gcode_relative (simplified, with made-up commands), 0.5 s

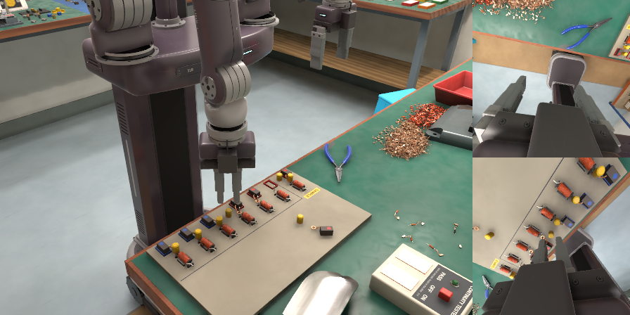R 371 -192 58, 0 0 -100, -67 -74 0, 19. L 289 215 202, -1 0 -100, 0 -100 0, 94. Base. Camera 819 -596 526, -61 58 -54, 69 72 -1

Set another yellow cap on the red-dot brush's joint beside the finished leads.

T1 G91 G1 X6.4 Y-8.9 Z-3.8 A0.2 B0.3 C-14.7 S18.8
